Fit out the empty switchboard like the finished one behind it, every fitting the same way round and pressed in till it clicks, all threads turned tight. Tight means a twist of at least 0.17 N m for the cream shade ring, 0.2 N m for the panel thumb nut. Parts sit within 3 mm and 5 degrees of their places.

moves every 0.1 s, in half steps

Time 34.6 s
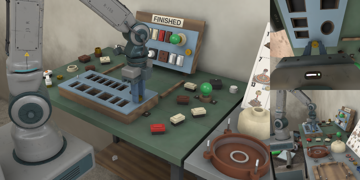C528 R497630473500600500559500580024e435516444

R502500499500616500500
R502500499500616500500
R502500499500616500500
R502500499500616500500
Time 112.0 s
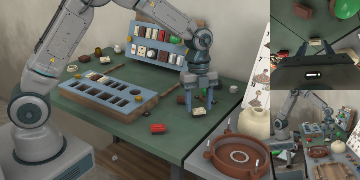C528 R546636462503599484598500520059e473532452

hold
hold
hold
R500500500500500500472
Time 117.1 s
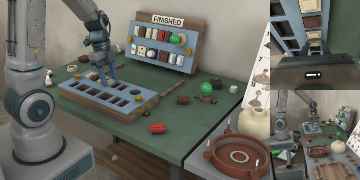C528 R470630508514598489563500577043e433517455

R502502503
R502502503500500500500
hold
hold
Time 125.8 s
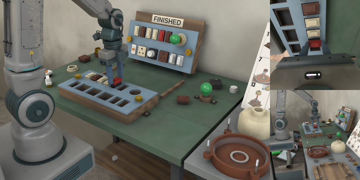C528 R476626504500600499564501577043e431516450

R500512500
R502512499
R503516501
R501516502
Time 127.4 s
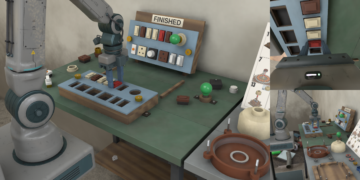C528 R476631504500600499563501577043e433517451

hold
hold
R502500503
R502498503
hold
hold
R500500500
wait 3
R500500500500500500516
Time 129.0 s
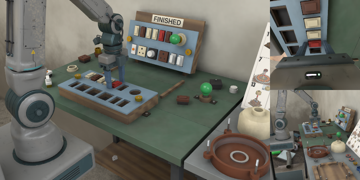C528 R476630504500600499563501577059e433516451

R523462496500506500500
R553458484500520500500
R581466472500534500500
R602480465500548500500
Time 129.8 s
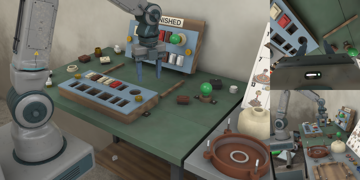C528 R510621493499600500596501528059e445519453

R610518462499566498500
R600524466501558497500
R584526473501544497500
R562528479500530500500
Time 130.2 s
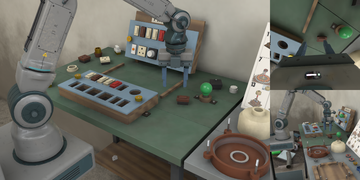C528 R531626486499600500599501486059e460525458

R539528487500520500500
R519522494
R508514498501504497500
R502508499
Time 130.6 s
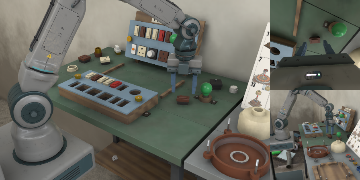C528 R537630484499600500597501476059e465529459

R500504500
hold
hold
R500508500
R500518500
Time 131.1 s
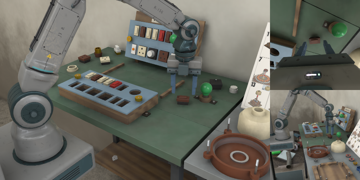C528 R537631484500600500597500476059e465529459

R500524500
R500522500
R500518500
R500512500
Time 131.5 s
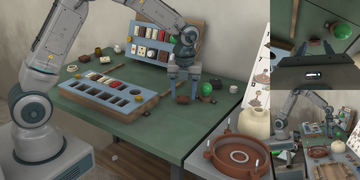C528 R537636484500600500597500476059e467530460

R500506500
hold
hold
R500500500500500500472
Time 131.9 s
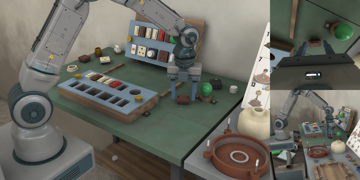C528 R537637484500600500597500476059e467530460

hold
hold
hold
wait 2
R496480500
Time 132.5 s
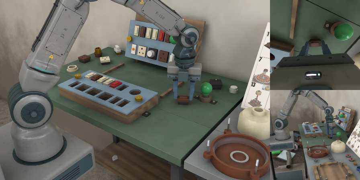C528 R537637484500600500597500476043e467530460

R486456503500496500500
R456440511500478500500
R424438520500456500500
R397444529498436501500
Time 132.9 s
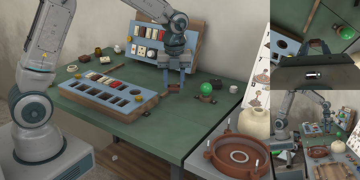C528 R525625487500600500600500498043e457524457

R381456534498424501500
R375472535498418501500
R372482534501418502500
R380494532501424502500
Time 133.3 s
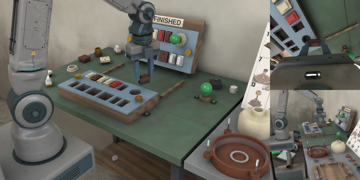C528 R499619494500600500585500553043e439517450

R393506527498436501500
R418516522498454501500
R444522516501472502500
R470522508501486502500
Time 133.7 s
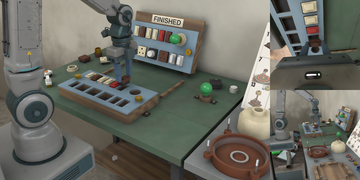C528 R484623498500600499565500576043e431516448

R486518503500492500500
R497510502
R500504500
hold
R500500500
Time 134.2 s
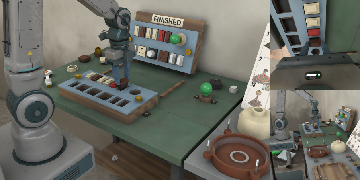C528 R483625498500600499563500578043e431516448

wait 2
R500502500
R500508500
R500512500
R500512500
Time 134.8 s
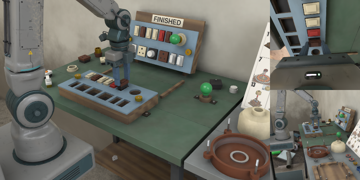C528 R483626498500600499563500578043e432516449

R500512500
R500512500
R500512500
R500514500
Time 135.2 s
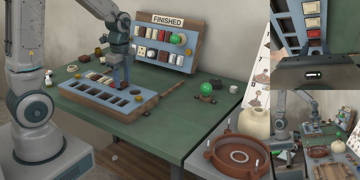C528 R483628498500600499563501577043e433516449

R500516500
R500516500
R500518500
R500522500
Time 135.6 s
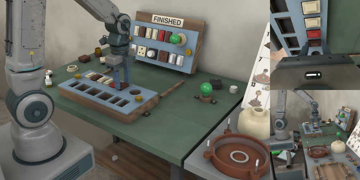C528 R483629498500600499563500577043e434516450

R500524500
R500524500
R500528500
R500532500
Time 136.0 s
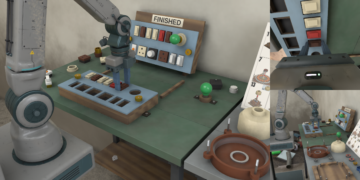C528 R483630498501600500563500578043e435516451

R500536500
R504502502500500500500
R501502502
R501502502500500500500
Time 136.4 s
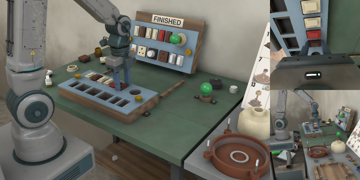C528 R483631498500600499563500578043e434517450

hold
hold
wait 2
R500500500501502502500
R500498500
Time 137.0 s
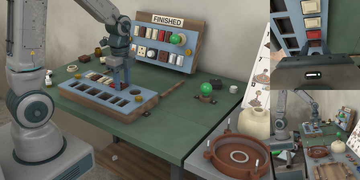C528 R483631498500600499563500577043e435516450

hold
hold
R500498500500500500516
hold
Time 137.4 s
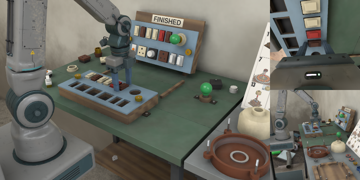C528 R483630498500600500563500577059e434516450

R500498500
hold
R503490501
R508474502
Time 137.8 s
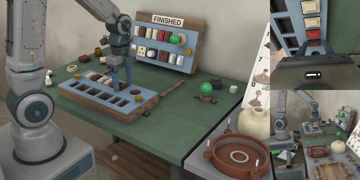C528 R483629498500600500563500577059e434516450

R531464505500506500500
R563464510500514500500
R594472515500522500500
R611480517500530500500
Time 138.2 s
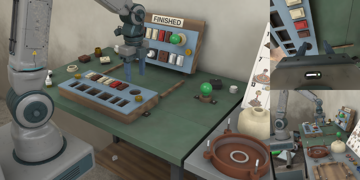C528 R498622501500600500572500569059e438517452

R618486517500536500500
R621492518500542500500
R621498518500544500500
R621500518500546500500
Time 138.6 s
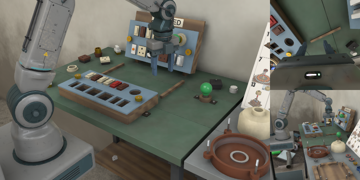C528 R520620505499600500588501548059e455524460

R621502518499546498500
R619506519501546497500
R619510519502544499500
R618512517502542499500
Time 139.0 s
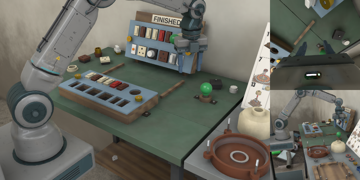C528 R548621509499600500599501513059e472536468

R614516518499538498500
R604520517499532498500
R586524513502524499500
R565524509502516499500
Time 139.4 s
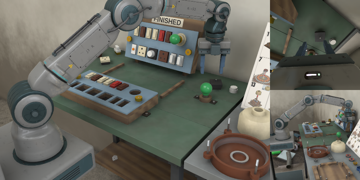C528 R567626512498600500600502492059e489556475

R541520507501510497500
R521518504501506497500
R508512502
hold
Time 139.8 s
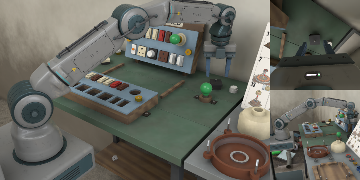C528 R573629513499600501599501487059e494563476

R500502500500500500500
hold
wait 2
R500510500
R500520500
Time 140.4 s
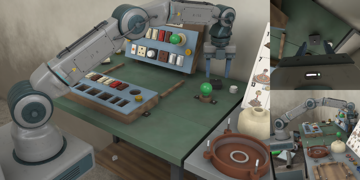C528 R573631512499600500599501487059e494563476

R500528500
R498528501
R497524499
R500516500
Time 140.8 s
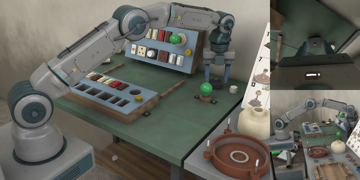C528 R573636513499600500599501487059e494564476

hold
hold
hold
R500500500500500500472
R500500500
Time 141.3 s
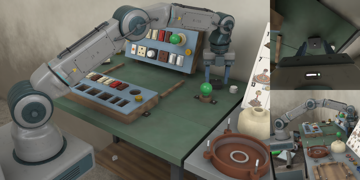C528 R573637513499600500599501487053e494564476

hold
hold
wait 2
R495482499
R482464497
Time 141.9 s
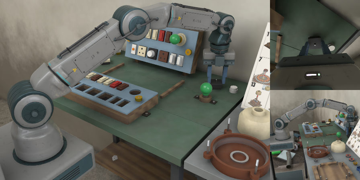C528 R573636512499600500599501487043e494564476

R452452493
R423452486
R400458481
R387466480
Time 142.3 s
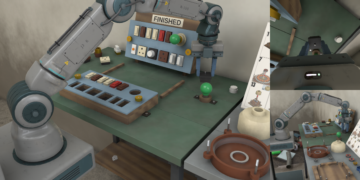C528 R558626510500600501599500487043e481546473

R381474481
R379476482
R380482479
R380484479
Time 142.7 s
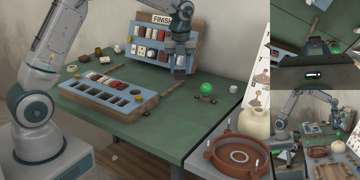C528 R533622506500600500599500487043e462529466

R380488479
R378490480498498501500
R380492479498482501500
R380492479498462501500
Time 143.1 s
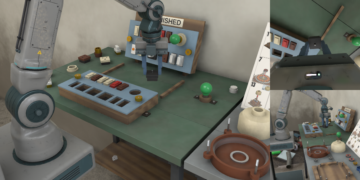C528 R507620501500600500600500492043e444519457

R380496479499444503500
R380498479499432503500
R378500480498424501500
R381504481500424500500
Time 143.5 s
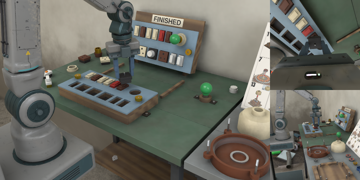C528 R485619497500600499595500531043e427515445

R391508482500432500500
R403512484499442503500
R424516488499458503500
R447518491498474501500
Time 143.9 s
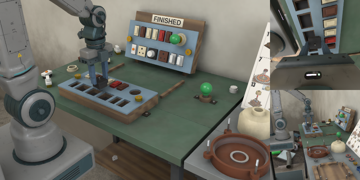C528 R461622493501600499568500573043e416514436

R469516495500486500500
R485514497
R495508499501498502500
hold
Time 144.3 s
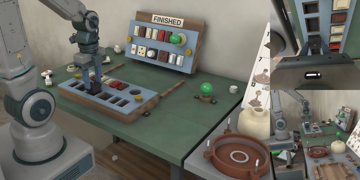C528 R457625492500600499563500577043e415515435

R500500500
hold
hold
R500502500
R502508499499500498500
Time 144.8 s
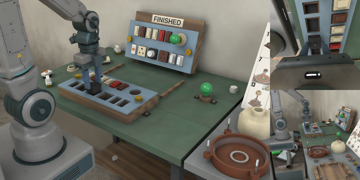C528 R457625492500600499563501577043e415515435

R502512499
R500512500
R500510500
R500510500
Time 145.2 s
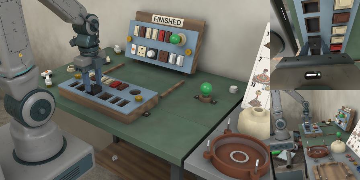C528 R457628492501600499563500577043e416514437

R500512500
R500512500
R500512500
R500512500
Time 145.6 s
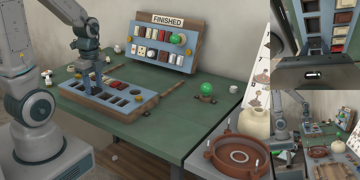C528 R457630492501600499563500578043e418514438

R500512500
R500516500
R500520500
R500524500
R500530500
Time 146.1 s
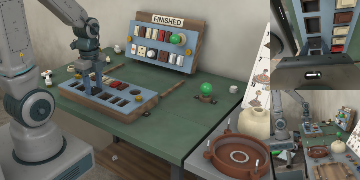C528 R457630492501600499563500577043e418514439

R498534501
R499536503
R501500502
hold
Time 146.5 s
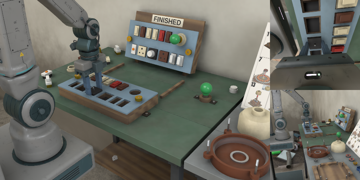C528 R457631492501600499563500578043e418514438

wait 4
R499498503
R499496503
hold
hold
R500500500
hold
